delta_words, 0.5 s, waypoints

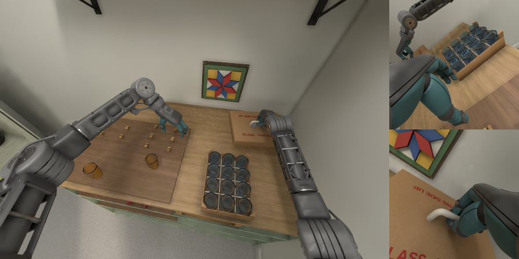R 343 575 522, 7 96 27, 24 -28 93, 0, tips 17 46 122, 24 52 125, 7 48 123, -10 38 58. L -96 511 415, -1 100 1, -96 -1 28, 70, tips 15 -4 124, 24 -89 126, 6 -89 125, -10 -40 66. Base. Camera 1573, 0 76 64, 100 0 0

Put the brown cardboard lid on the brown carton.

R left 2 up 28 near 2 tipaway 0t501519491i497488495m498492496r500499500 L right 0 close 1t500500500i500500500m500499500r500500499 B500500500
